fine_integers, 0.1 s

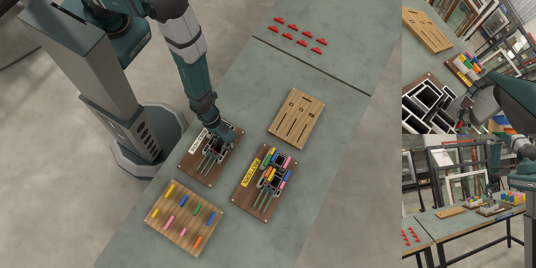R -15 -499 975, -10 4 -99, -2 -100 -4, 28, tips 15 23 124, 21 66 125, 4 67 125. Base. Camera -338 -586 1960, 29 16 -94, 53 -85 2
-1482,-49903,97537,-30994,297,1621,2848,1504,2340,12427,2138,6643,12511,369,6733,12500,0,0,0

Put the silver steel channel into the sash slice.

-1485,-49913,97625,-30993,296,1620,1382,1704,4240,11927,2079,5412,12139,393,6106,12308,12,0,5
